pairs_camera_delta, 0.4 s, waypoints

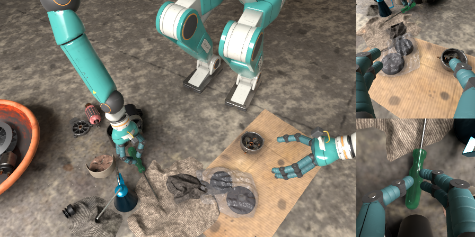R -148 132 942, 21 78 59, -76 51 -41, 9, tips 0 -12 144, 12 14 146, -12 15 146. L 296 107 785, -79 20 58, 32 -67 67, 110, tips 0 65 146, 12 -63 147, -12 -63 147. Camera 846, -4 -63 -78

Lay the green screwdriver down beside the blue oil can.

R: position x=-3 y=-42 z=-46 rotation rx=-0.7 ry=+0.5 rz=-0.3 grip=+41 thumb thumb_x=+0 thumb_y=-23 thumb_z=+2 index index_x=+0 index_y=+19 index_z=+1 middle middle_x=+0 middle_y=+18 middle_z=+1 | L: position x=+0 y=+0 z=+0 grip=+1 thumb thumb_x=+0 thumb_y=+0 thumb_z=+0 index index_x=+0 index_y=+0 index_z=+0 middle middle_x=+0 middle_y=-1 middle_z=+0
